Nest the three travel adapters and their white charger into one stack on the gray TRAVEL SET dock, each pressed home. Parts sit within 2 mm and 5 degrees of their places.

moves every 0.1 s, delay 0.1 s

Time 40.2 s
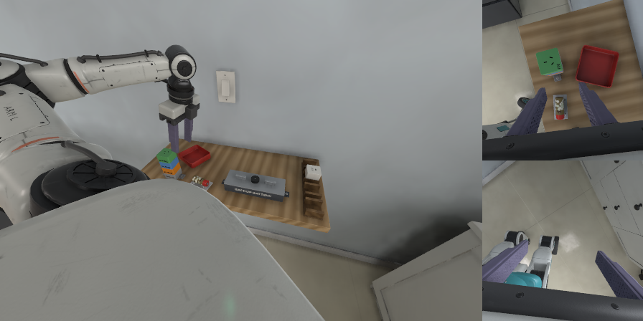C540 R580566216500600500559500419128e579488142 L449582369476596510537500593062e402522322 E555540

L553506498500520499500
L553506499500520499500
L552505499500520500500
L553505498500520500500
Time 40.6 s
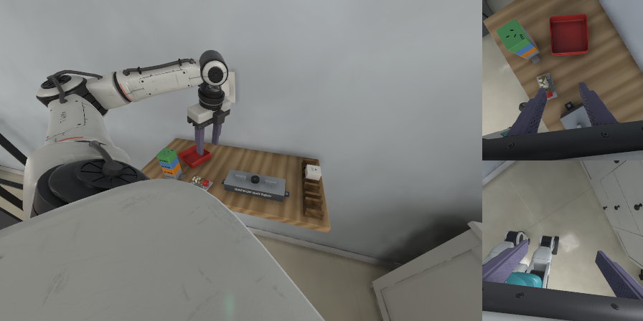C540 R580566216500600500559500419128e579488142 L475585368480597517566500575062e419537340 E555540

L553505498500520500500e543527523
L553504498500520500500e541516518
L553504498500520499500e541511514
L553505497500520499500e540508511
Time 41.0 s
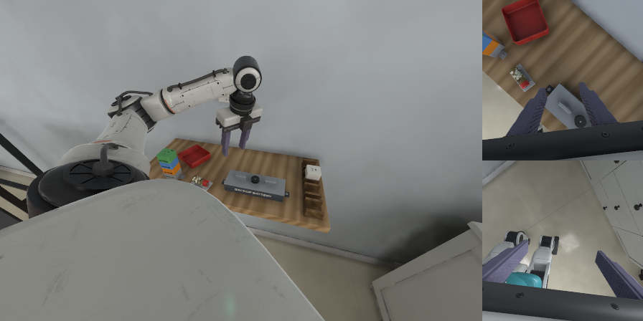C540 R580566216500600500559500419128e579488142 L495587368485597522583500555062e433545348 E555540

L553505497500520500500e539500509
L553505498500520500500e537492507
L553505498500520499500e535490505
L553505497500520499500
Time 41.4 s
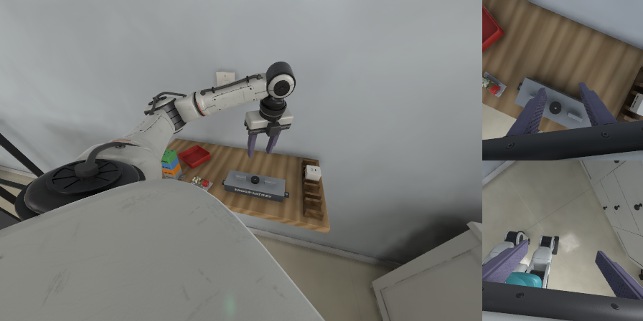C540 R580567216500600500559500419128e579488142 L518589367492597524596501528062e451546352 E555540

L553504497500521499500
L553505497500520499500
L553506497500519499500
L553507497501517499500
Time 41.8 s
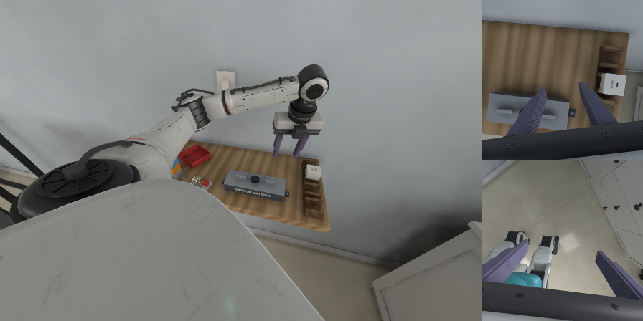C540 R580566216500600500559500419128e579488142 L544591366501597525600501494062e473545352 E555540

L551509497501514499500
L543511497500509499500
L533512498500504499500
L521512499
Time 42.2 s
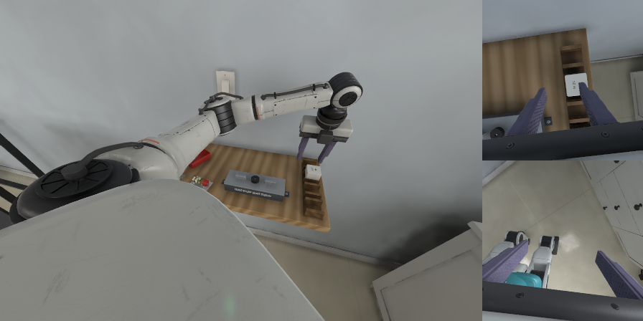C540 R580566216500600500559500419128e579488142 L565595365505597525597501476062e489546348 E555540

L510511500e507502497
L503507501e501499500
hold
L500500500
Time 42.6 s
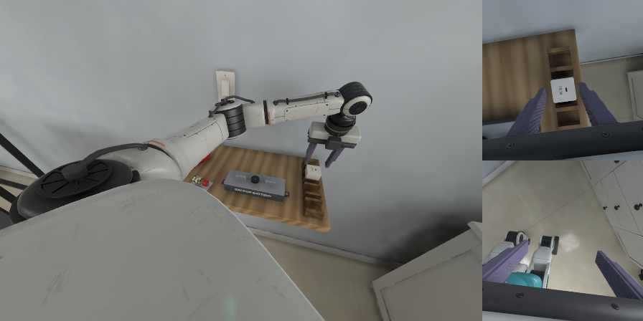C540 R580566216500600500559500419128e579488142 L569599365506597525597500476062e491546347 E555540

hold
L500501500
L500508501
L501516501
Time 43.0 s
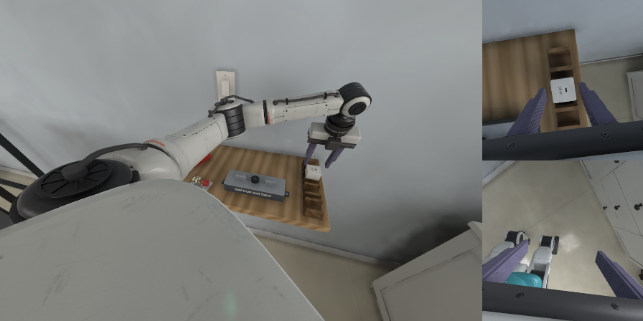C540 R580566216500600500559500419128e579488142 L569599365506597525597500476062e491546347 E555540

L500522501
L500523500
L500519500
L500512500
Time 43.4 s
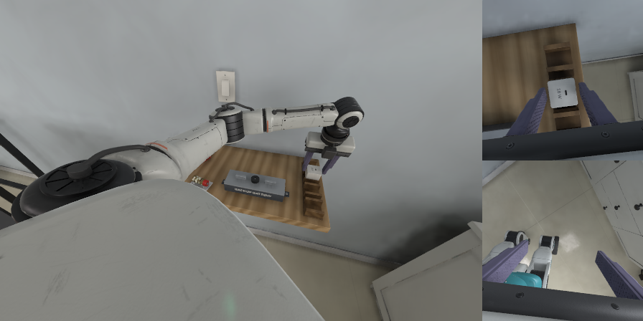C540 R580566216500600500559500419128e579488142 L569609365506597525597500476062e490551346 E555540

L500506500
hold
hold
L500500500500500500477
hold
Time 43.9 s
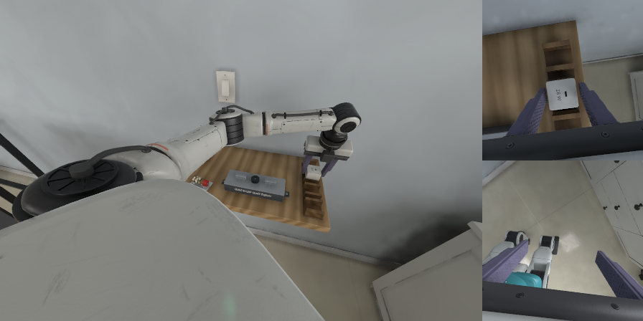C540 R580566216500600500559500419128e579488142 L569611365506597525597500476062e490552346 E555540

hold
hold
hold
hold
L500489500
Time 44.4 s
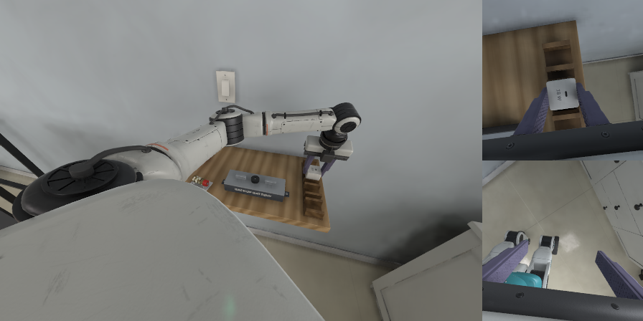C540 R580566216500600500559500419128e579488142 L569611365506597525597500476049e490552346 E555540

L499478500
L495467500
L489462500
L474465502500497500500e481485509
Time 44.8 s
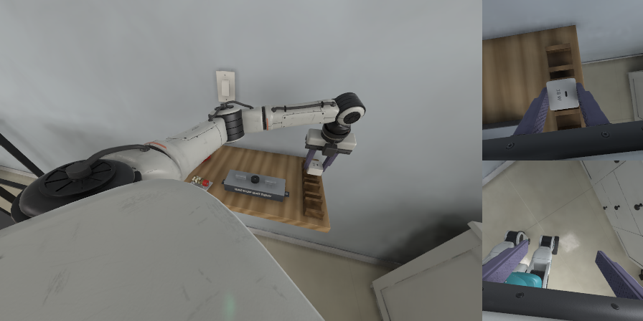C540 R580566216500600500559500419128e579488142 L568602365506597525597500476049e490548347 E555540

L459473502500493500500e467488512
L449483503500488500500
L446490503499484501500
L445494503499481501500
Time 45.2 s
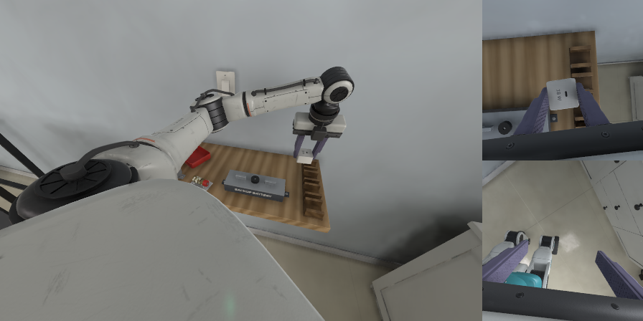C540 R580566216500600500559500419128e579488142 L550590366504596526599499489049e472544352 E555540

L445494504500480501500e459491504
Re500501500 L444494503499479501500e457488502
L444494503499479501500e457493499
L444495502499479501500e458496497
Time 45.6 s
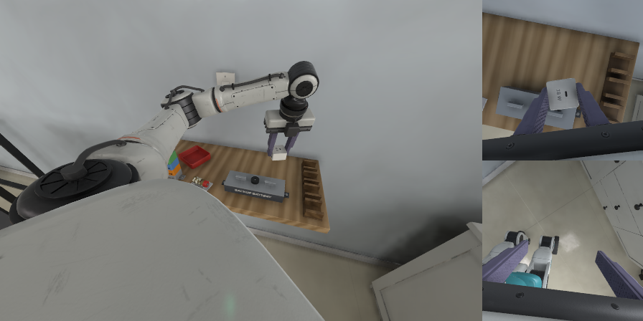C540 R580567216500600500559500419128e579488142 L529588367497596526599499515049e458542353 E555540

L444494502499479501500
L445494503500479500500
L445493503500479500500
L445493502500479501500
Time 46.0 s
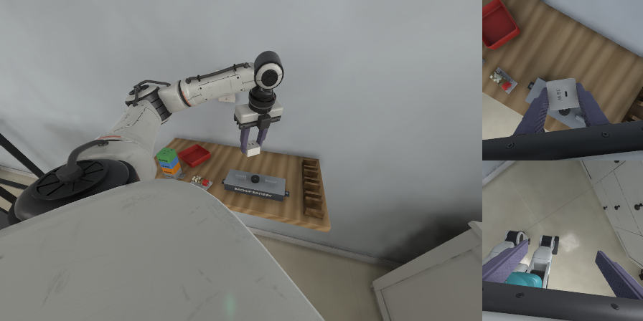C540 R580565216500600500559500419128e579488142 L504584368489597524589499545049e439539350 E555540

L445493502499479501500
L446494502499480501500
L446494502500480500500
L446493502500480500500
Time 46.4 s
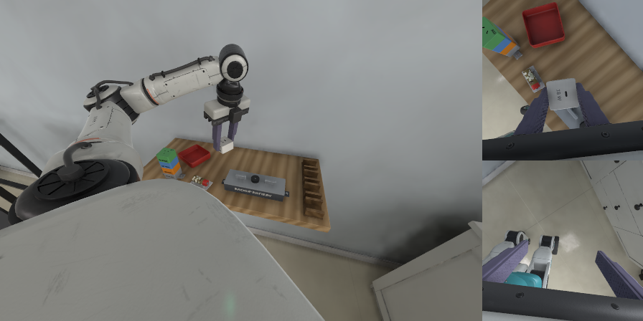C540 R580566216500600500559500419128e579488142 L480581368482597518571500570049e422537342 E555540

L445493502500479501500
L446494502500479501500e469490472
L446494502500480501500e470483469
L446495502500483500500e472476465
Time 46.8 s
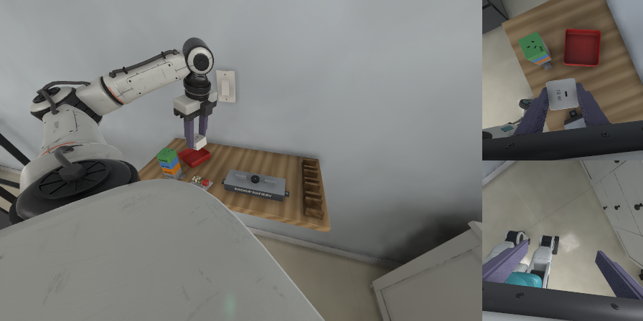C540 R580566216500600500559500419128e579488142 L453579369477597511543500590049e403533327 E555540

L448497502500486500500e476473464
L456499502500490500500e483473468
L466502502500495500500e489475473
L478505501500498501500e494484483
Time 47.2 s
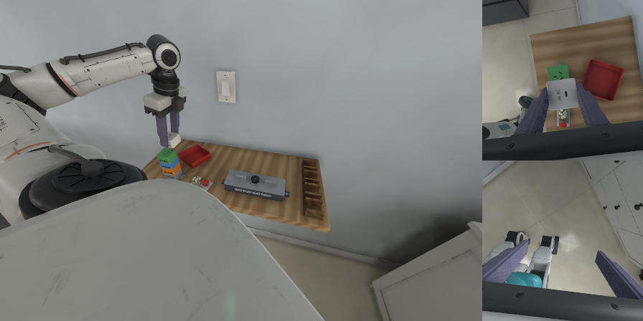C540 R580566216500600500559500419128e579488142 L434578370476597506526500597049e396524315 E555540

L488506501
L495504500
hold
L500500500
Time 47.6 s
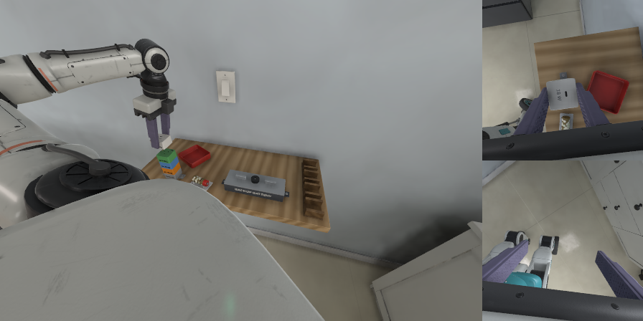C540 R580566216500600500559500419128e579488142 L428580370475597506524500597049e394520310 E555540

hold
L500501500
L501504500
L501507501501501500500
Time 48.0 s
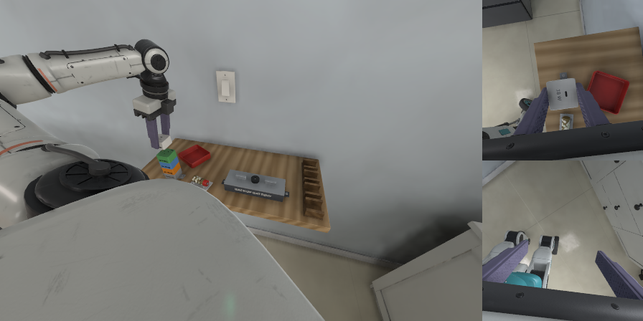C540 R580566216500600500559500419128e579488142 L428580370475597506524500597049e394520310 E555540

L501509501
L500509500
L500510500
L500510500
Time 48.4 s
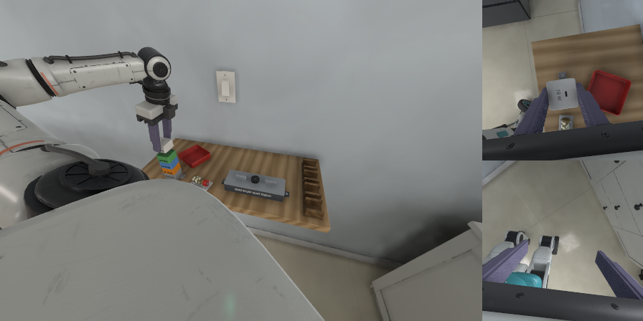C540 R580566216500600500559500419128e579488142 L428584370475597507525500597049e394520310 E555540

L500512500
L500513500
L499513500
L499514500
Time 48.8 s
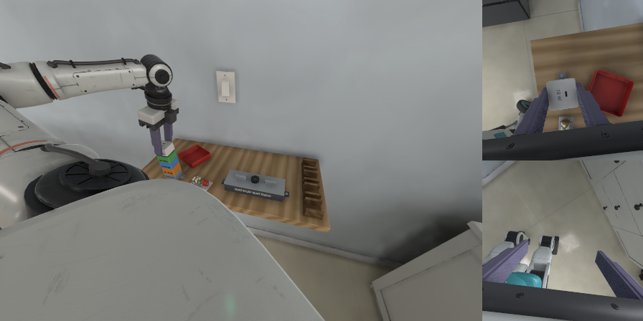C540 R580566217500600500559500419128e579488143 L428587370475596508524499597049e394520310 E555540

L499515501
L499513501
hold
hold
L500508500
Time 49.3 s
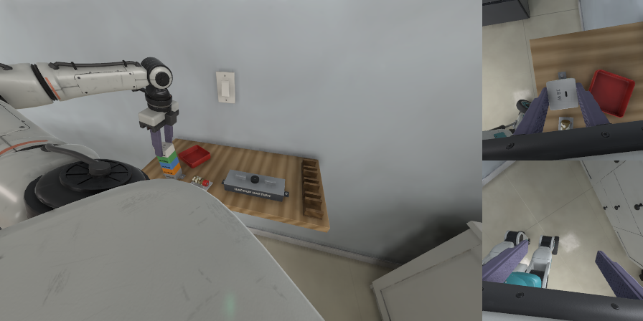C540 R580566217500600500559500419128e579488143 L428588371475597507524499597049e394520311 E555540

L500503500
L500500500
L500499500
L500498500
hold
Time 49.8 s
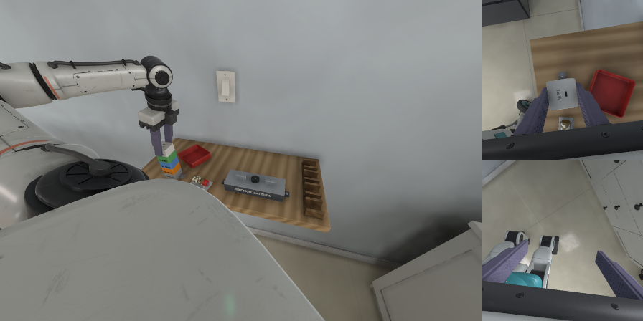C540 R580566216500600500559500419128e579488142 L428588370475597507525500597049e394520310 E555540

hold
L500500500
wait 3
L500500500500500500513
hold
hold
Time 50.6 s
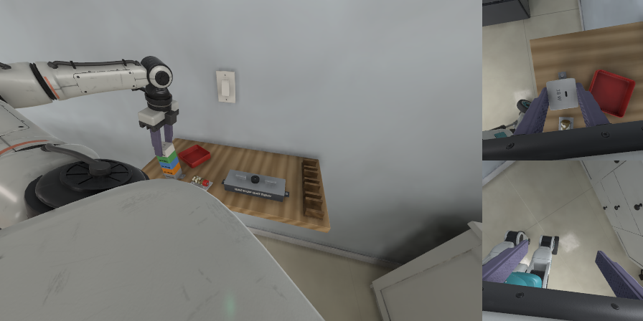C540 R580566216500600500559500419128e579488142 L428588370475597507525500597050e394520310 E555540

hold
hold
hold
L500490499
L501478499
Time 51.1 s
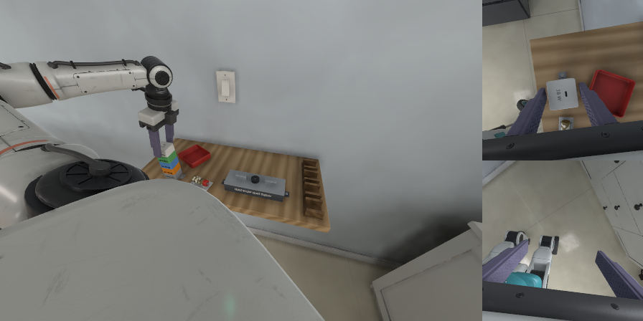C540 R580566216500600500559500419128e579488142 L428588370475597507525500597062e394520310 E555540

L501469499
L502465499e505486500
L505466499e508475498
L508469498e510472498
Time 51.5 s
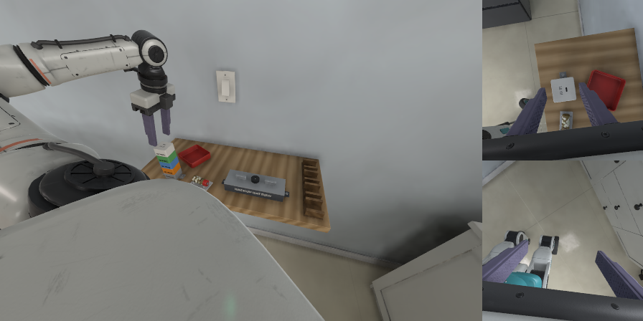C540 R580566216500600500559500419128e579488142 L429572369475597507525500597062e396513309 E555540

L508476498e510475497
L506483499e508480497
L503491500e505489498
L501497500
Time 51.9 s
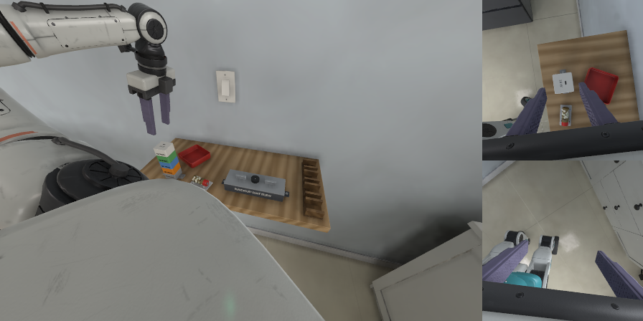C540 R580566216500600500559500419128e579488142 L432564369475597507525500597062e399506308 E555540

hold
hold
hold
hold
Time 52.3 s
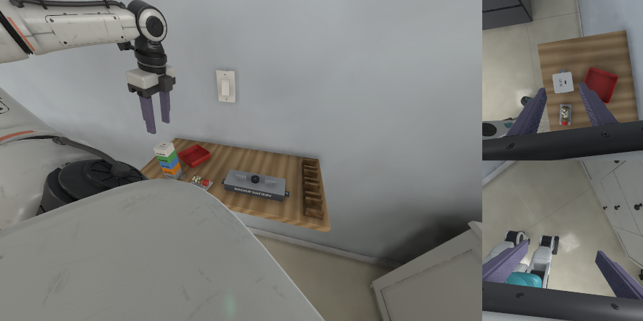C540 R580566216500600500559500419128e579488142 L432564369475597507525500597062e399505308 E555540

hold
hold
hold
hold
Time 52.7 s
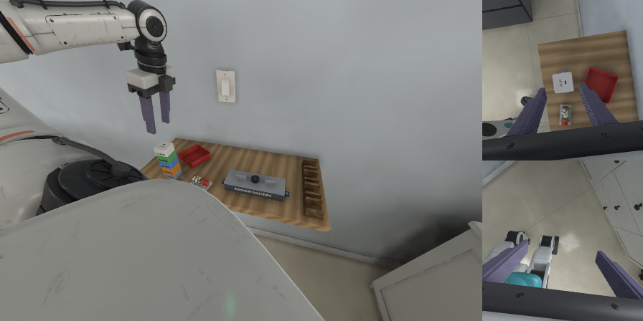C540 R580566216500600500559500419128e579488142 L432564369475597507525500597062e399505308 E555540

done
